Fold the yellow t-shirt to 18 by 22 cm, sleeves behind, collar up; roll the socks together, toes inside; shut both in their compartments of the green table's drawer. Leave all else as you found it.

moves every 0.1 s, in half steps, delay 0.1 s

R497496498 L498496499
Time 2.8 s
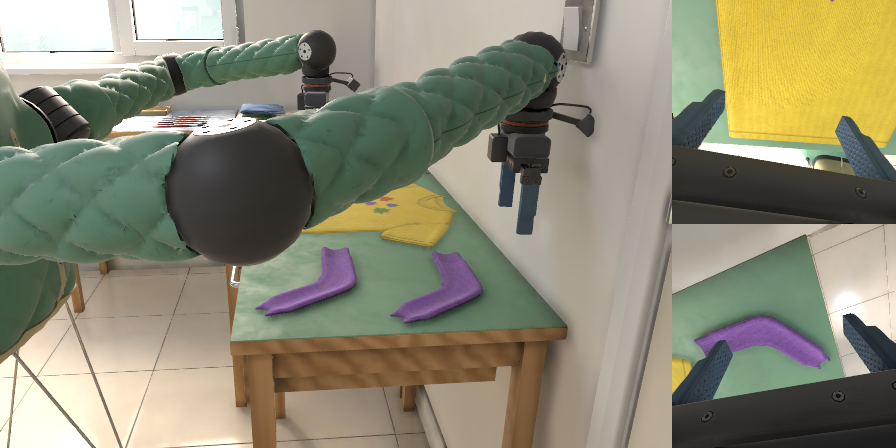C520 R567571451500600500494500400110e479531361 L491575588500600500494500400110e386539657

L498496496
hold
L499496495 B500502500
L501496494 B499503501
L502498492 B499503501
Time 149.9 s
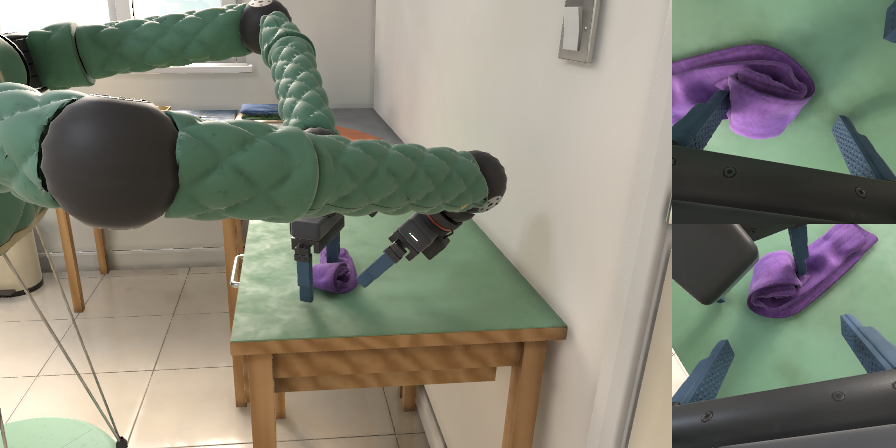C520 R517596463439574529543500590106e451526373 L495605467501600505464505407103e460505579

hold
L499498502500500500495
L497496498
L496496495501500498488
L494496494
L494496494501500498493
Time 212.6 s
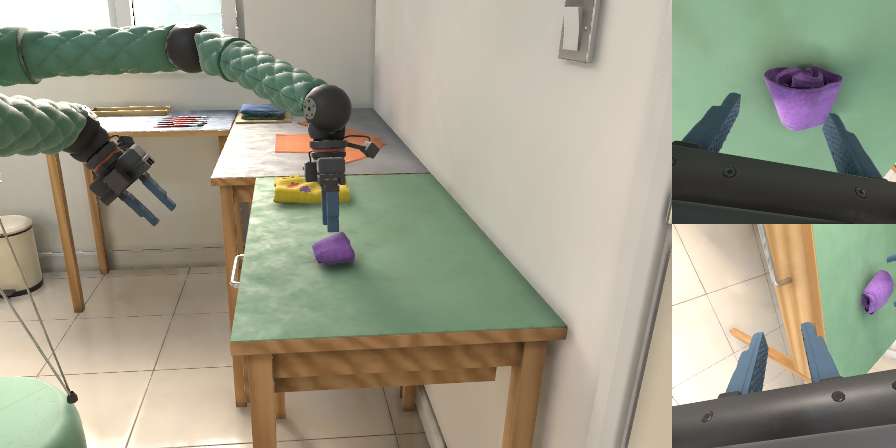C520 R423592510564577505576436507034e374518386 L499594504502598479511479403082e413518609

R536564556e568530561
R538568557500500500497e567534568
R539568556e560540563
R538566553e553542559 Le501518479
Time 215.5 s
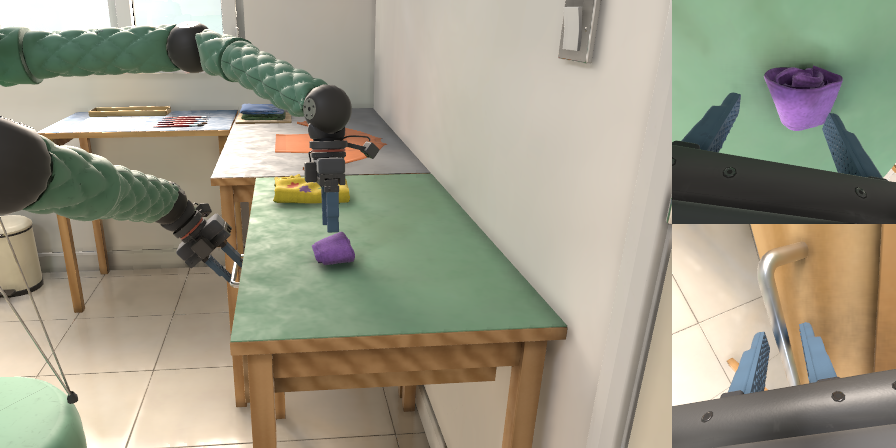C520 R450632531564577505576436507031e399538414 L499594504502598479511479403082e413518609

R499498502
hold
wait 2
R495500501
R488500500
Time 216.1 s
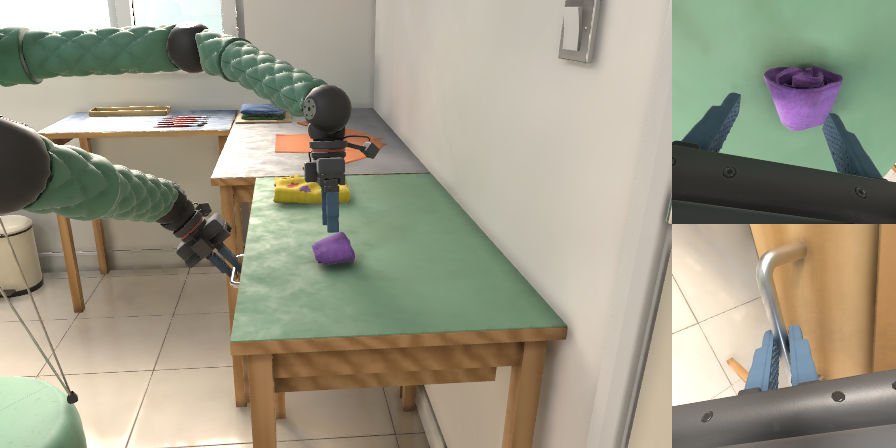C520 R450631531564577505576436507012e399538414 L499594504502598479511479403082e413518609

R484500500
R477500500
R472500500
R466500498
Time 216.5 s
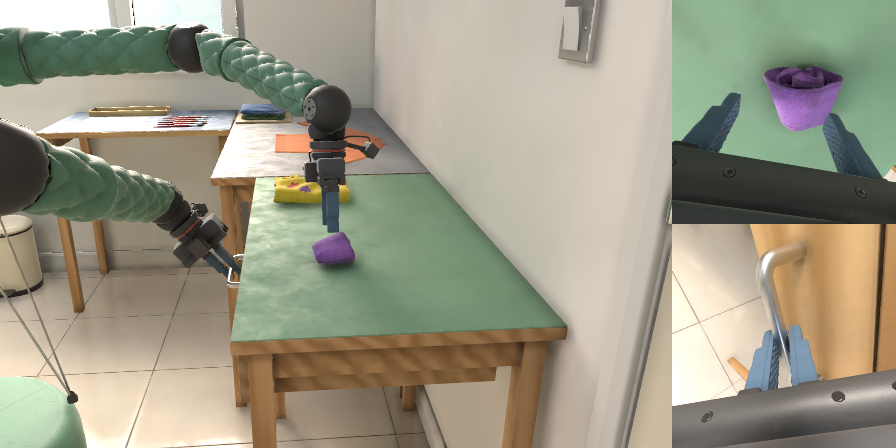C520 R448631531564577505576436507012e399538414 L499594504502598479511479403082e413518609

R463500499
R457500498e497508498
R451500496500502504500e498502496
R446500496499502506500
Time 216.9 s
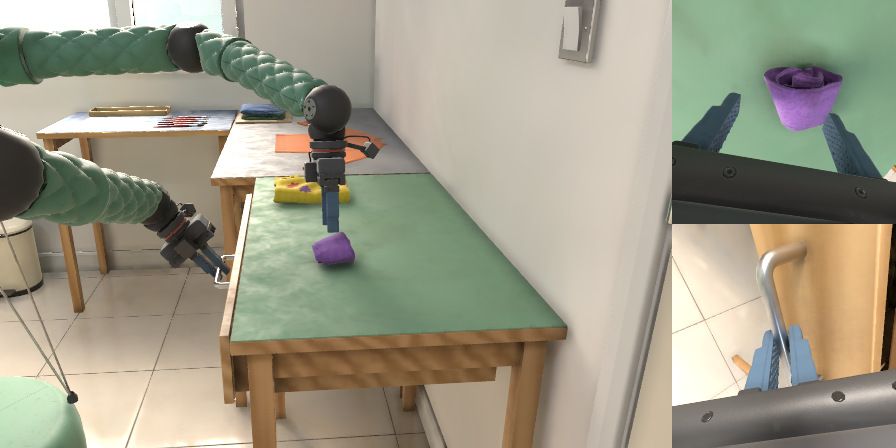C520 R440631530564576505576436507012e397539412 L499594504502598479511479403082e413517609

R445500498499500509500
R444500497499500509500
R441500498501500510500
R441500498499500509500e495506492
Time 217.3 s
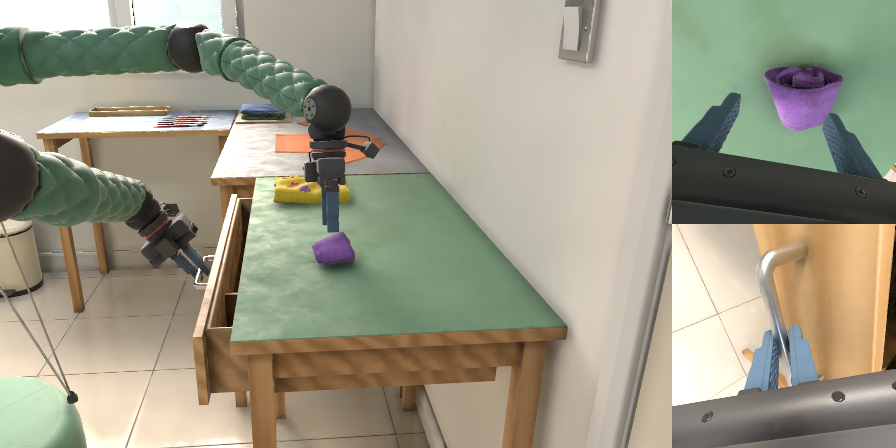C520 R430632529561579505579439507012e396540411 L499594504502598479511479403082e413518609

R441500498499500509500e496506495
R444500497499500509500e496504495
R444500497499500509500e494508494
R444500497499500509500e495508497
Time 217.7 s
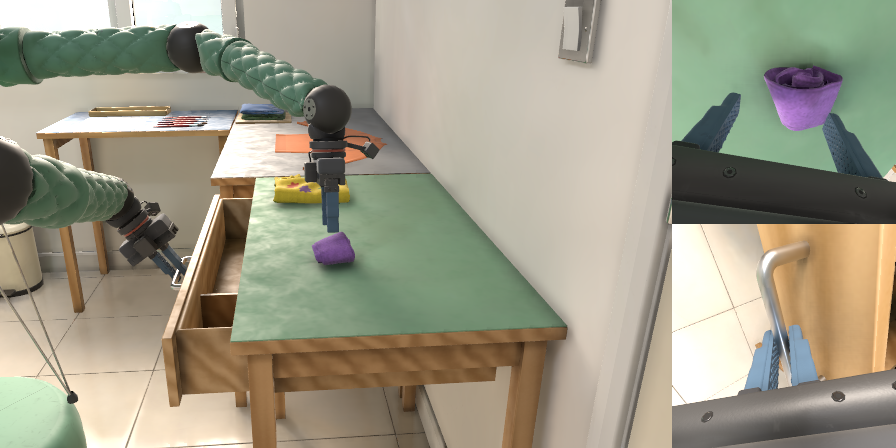C520 R419632528557582504582443507012e395541410 L499594504502598479511479403082e413518609

R444500497499500509500e496506495
R450500498500500507500e496506495
R453500498500502507500
R457500498500502507500
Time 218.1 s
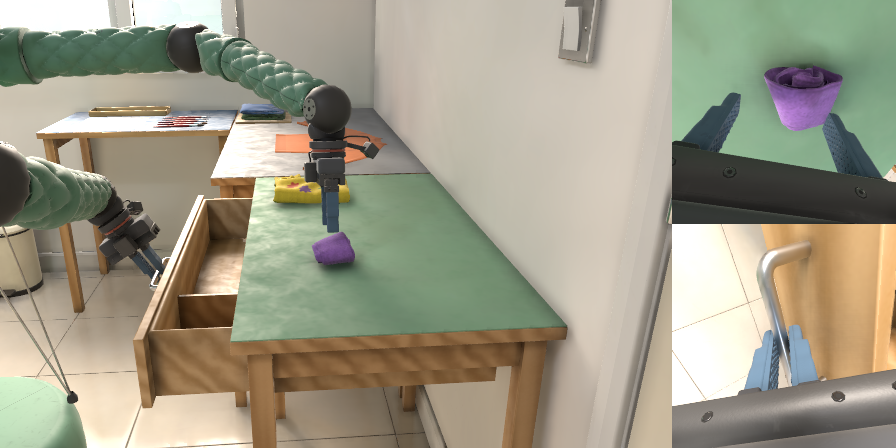C520 R407632527552585504585447508012e395542409 L499594504502598479511479403082e413518609

R463500499500500507500
R470500499
R477500500500500504500
R486500501
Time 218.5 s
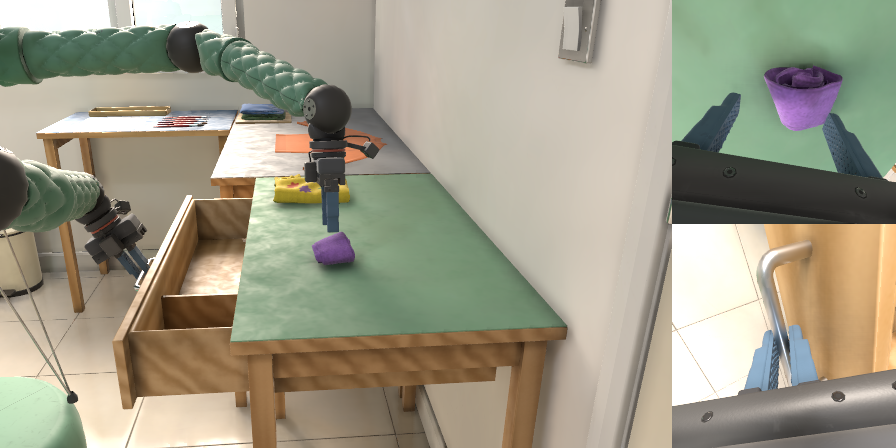C520 R401632527550587504586450508012e394543409 L499594504502598479511479403082e413518609

R492500502
hold
hold
hold
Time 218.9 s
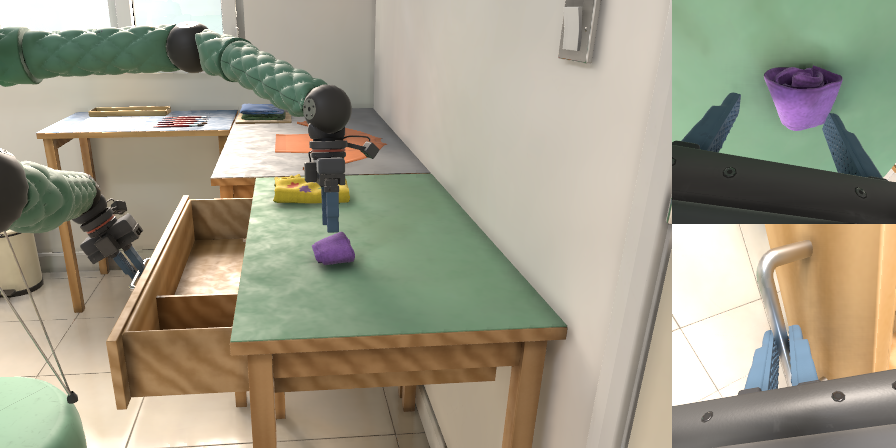C520 R400632527549587504587451508012e394544409 L499594504502598479511479403082e413518609

R499502502
Re498496499 Le501516479
Re500492500 L499498502e501512479
Re499492502 Le502508478
Re497492501 Le502506478
Re496488502 Le502502478
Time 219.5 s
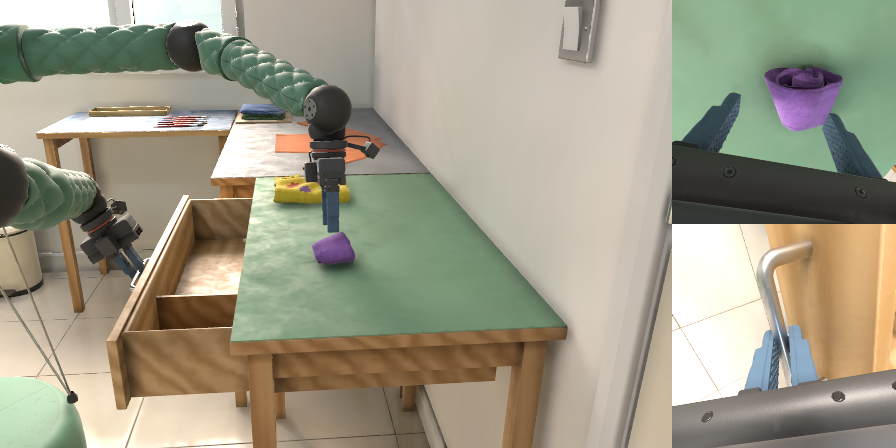C520 R400632527549587504587451508012e394542409 L499594504502598479511479403082e413516608

Re498486503 Le502502478
Re498486503 L496498502e500502477
Re498486503 Le500502477
Re497486505 Le500500477
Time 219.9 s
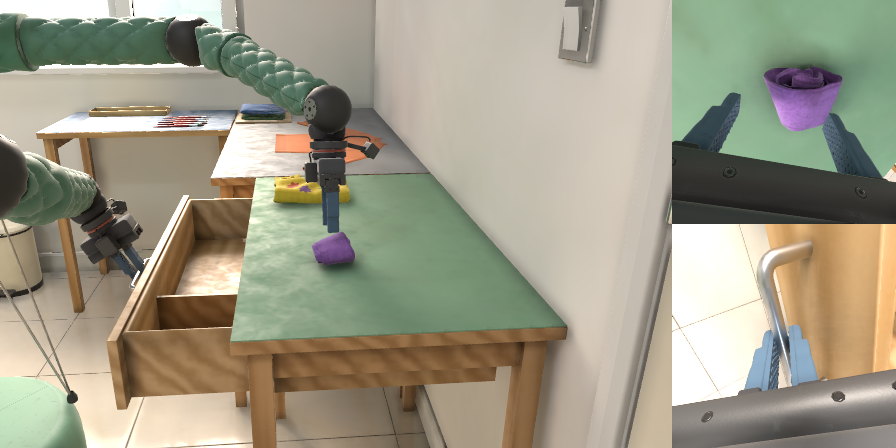C520 R400632527549587504587451508012e394538411 L499595504502598479511479403082e413513608

R496502502e497486505 Le499502474
Re497482505 L497496501e499500474
Re497484505 Le499500474
L496496502
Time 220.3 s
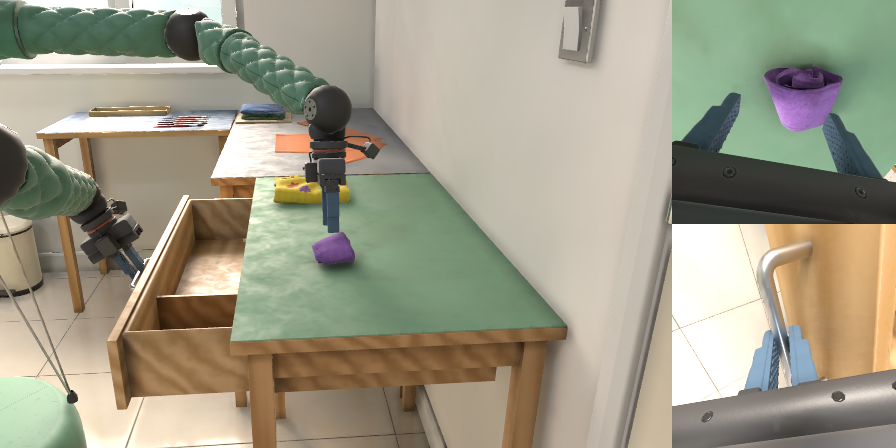C520 R400632527549587504587451508012e394536412 L499594504502598479511479403082e413510607

R496500502e500494500 Le499510478
Re500496500
hold
hold
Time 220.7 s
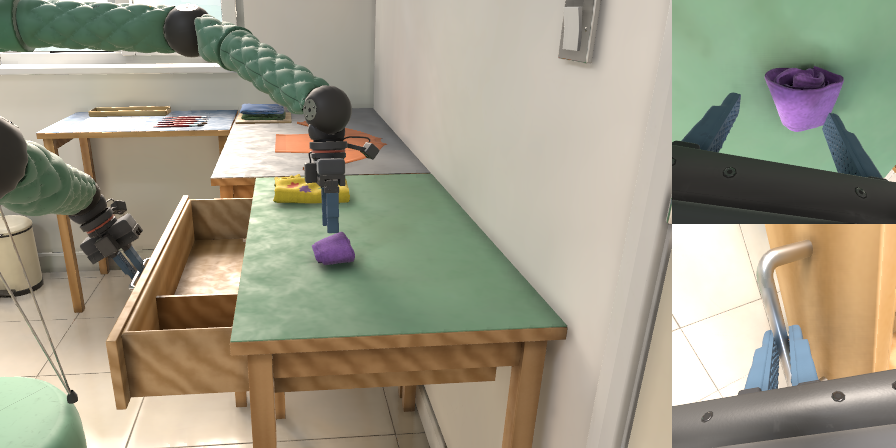C520 R400632527549587504587451508012e394534412 L499595504502598479511479403082e413508606

hold
hold
R495500501
R490500501
R483500501501502503500
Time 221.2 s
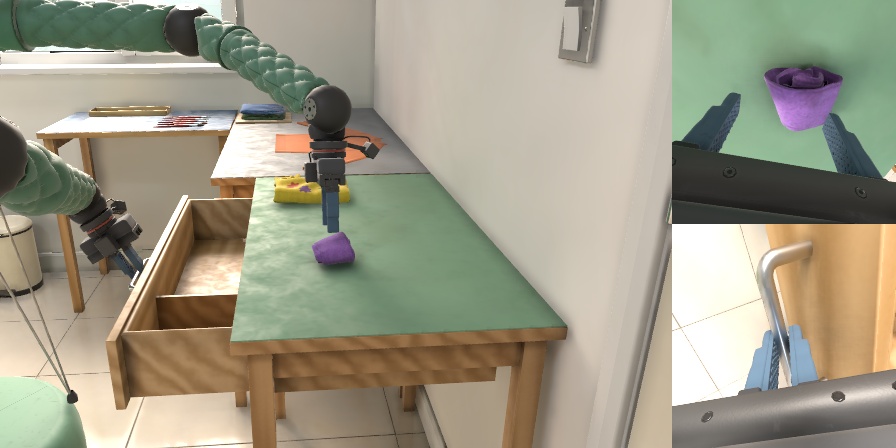C520 R399632527549587504587451508012e394534412 L499595504502598479511479403082e413508606

R478500501
R472500500
R468500499501500503500
R463500499
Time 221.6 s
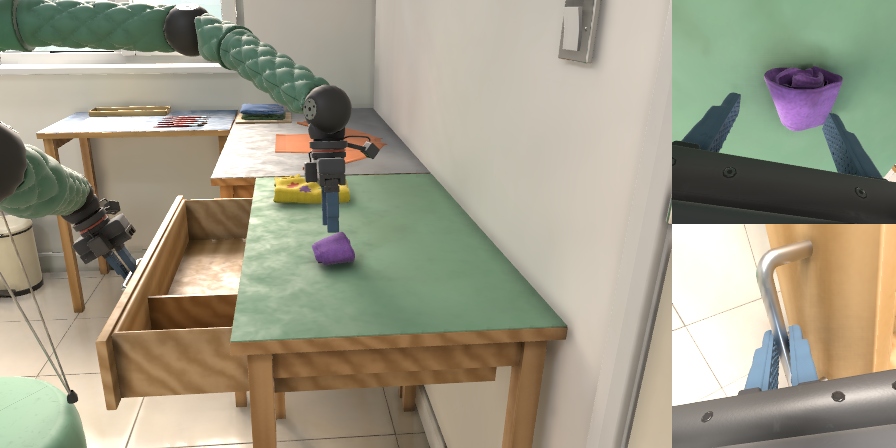C520 R395632526548587503587452508012e394536412 L499594504502598479511479403082e413508606

R461500500e497506498
R461500500500500504500e498504499
R461500500e497506498
R459500499501500505500e493508496
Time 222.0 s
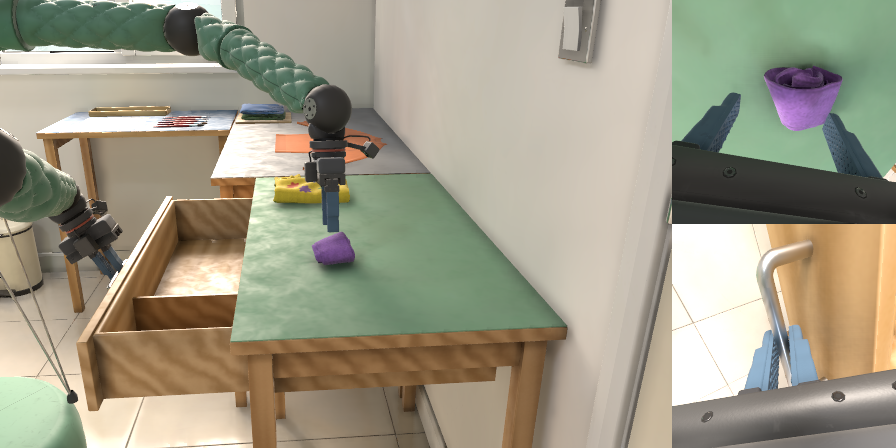C520 R387632526547588503588453508012e393538412 L499594504502598479511479403082e413508606

R461500500
R465500500
R468500499501502503500
R469500501
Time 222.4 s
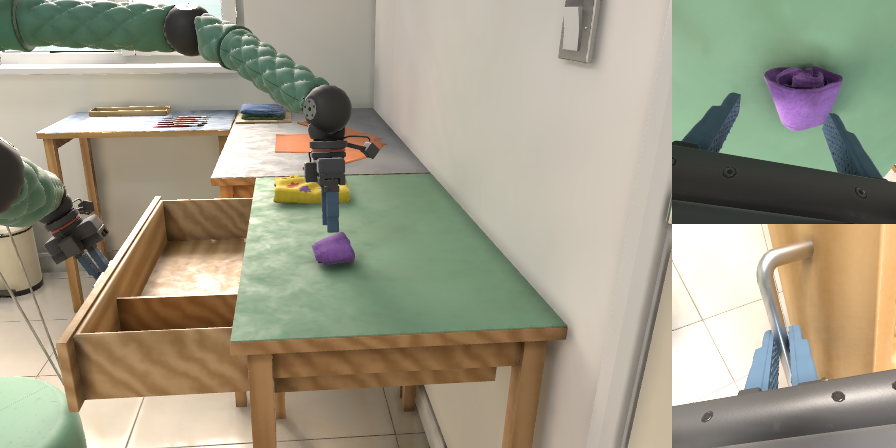C520 R381632525546589504588454508012e392540412 L499594504502598479511479403082e413508606

R472500500501502503500
R477500500501500503500
R480500502
R486500501501500503500
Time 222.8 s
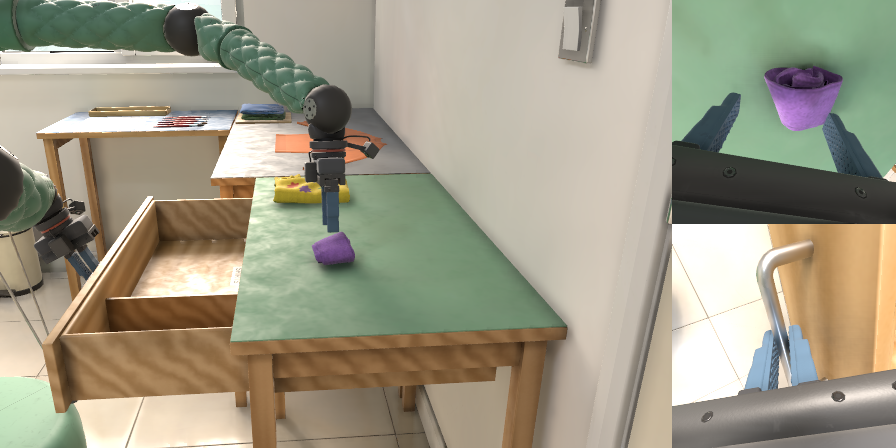C520 R376632525545589503589455508012e391542412 L499594504502598479511479403082e413508606

R489500503
hold
hold
hold
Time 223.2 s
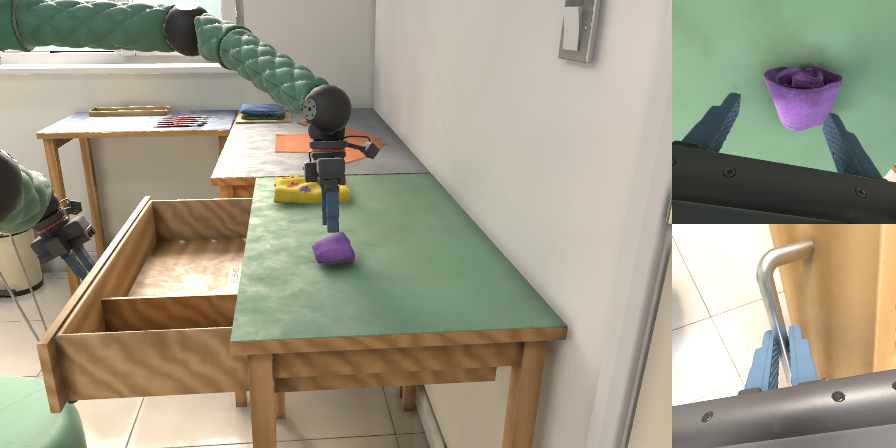C520 R374632525544590503589455508012e391543412 L499594504502598479511479403082e413508606

L497496494503496499504
L499494483506490501509
L497494473511486502500
L497496473512484503512
L498496476513486501500
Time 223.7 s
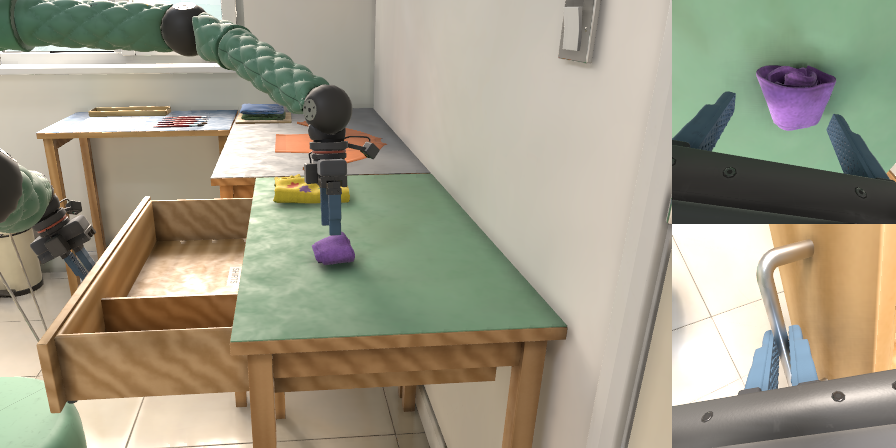C520 R374632525544590503589456508012e391543412 L499594500502599485519485403096e413507597

L499498483512490500500
L498506492511494502500
L497516501511498502500
L497528501511500502500
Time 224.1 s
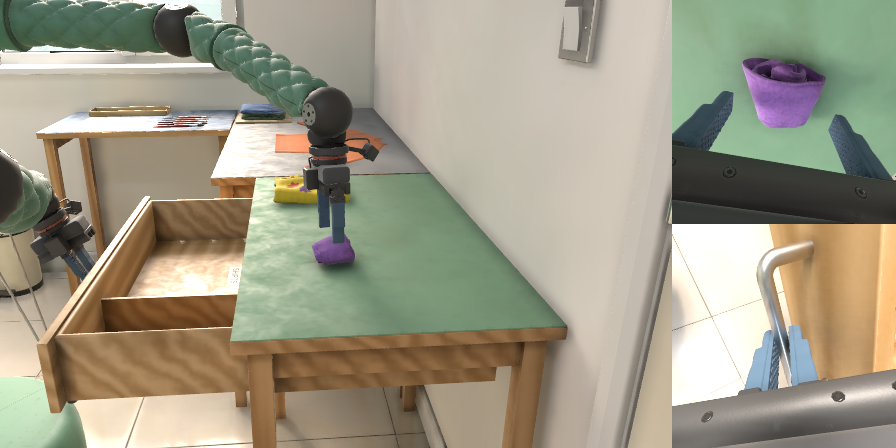C520 R374632525544590503589456508012e391543412 L499595497502600492525492404096e412508590

L496536502508500502496
L496534500506500501500
L496526502506500501500
L496510502
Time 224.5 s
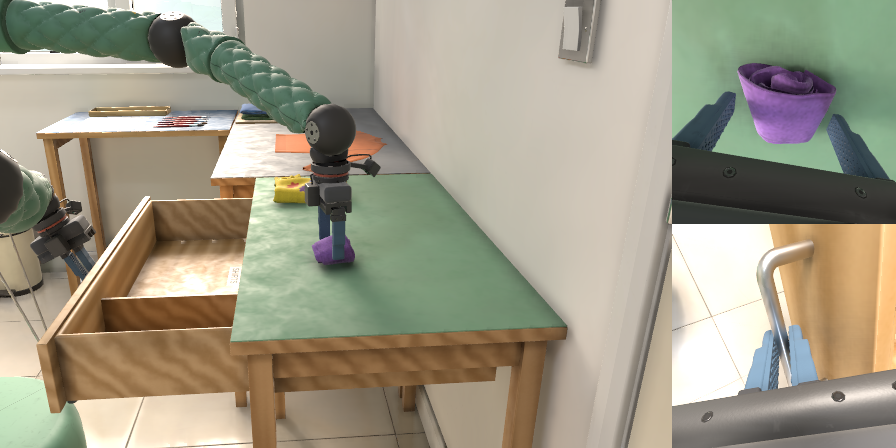C520 R374632525544590503589456508012e391543413 L499602496500600498525498403092e410513584

hold
hold
L496496502498500499486
L497498501
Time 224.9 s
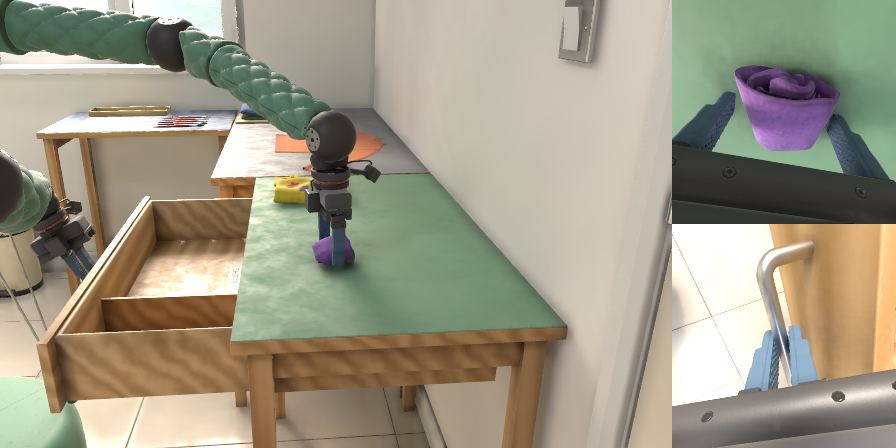C520 R374632525544590503589456508012e391543412 L499604497500600500525500403092e410514582

L497498501500500500500
hold
hold
hold
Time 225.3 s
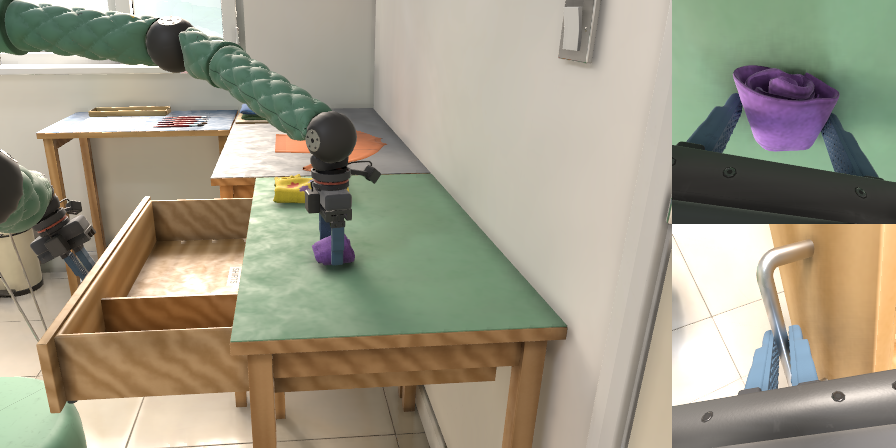C520 R374632525544590503589456508012e391543412 L499604496500600500525500403078e410515582

L498496503500500500490
L499496502500500500490
L497496501500500500490
L497496501501500498490
L496496502499500497495
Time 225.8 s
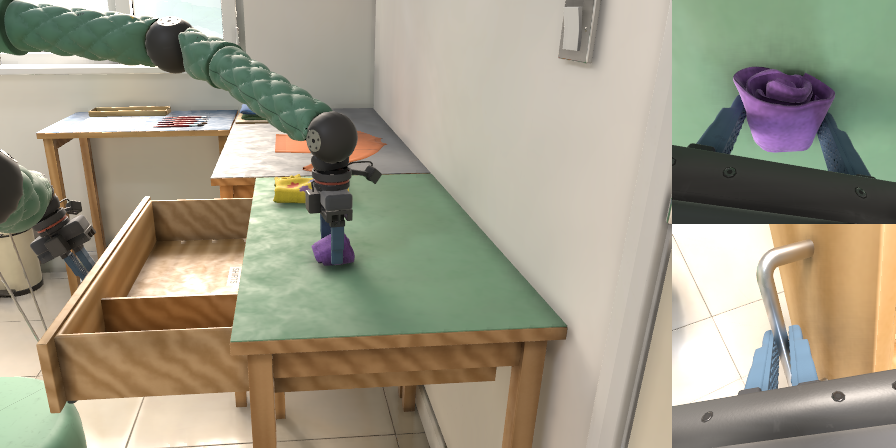C520 R374632525544590503589456508012e391543412 L499604496499600500525500403068e410515581

hold
L497496505500500500500
hold
L497496501500500500490
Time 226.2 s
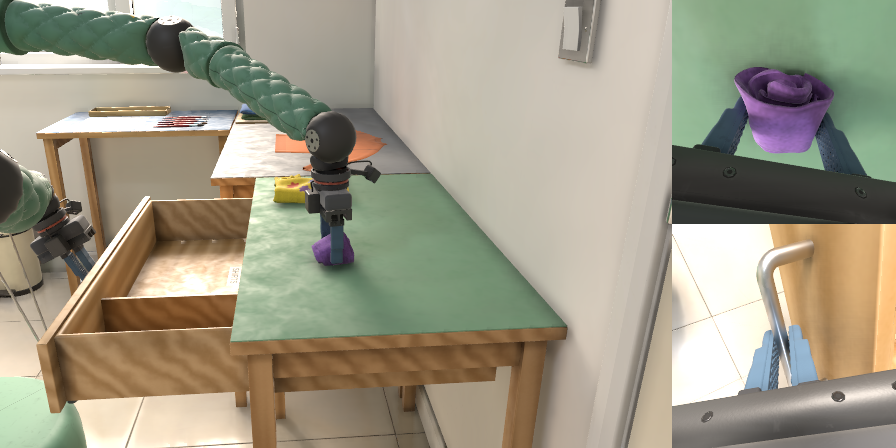C520 R374632525544590503589456508012e391543412 L499604496500600500525500403063e410515582

L497496501500500500490
L496496502500500500495
hold
hold
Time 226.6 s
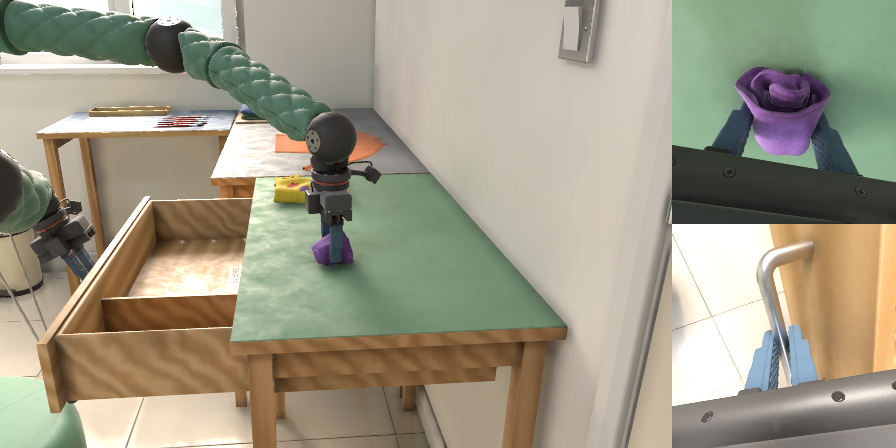C520 R374632525544590503589456508012e391543412 L499605496500600500525500403048e410515581

hold
L496496502500500500490
L496494502500500500490
L496494502500500500497
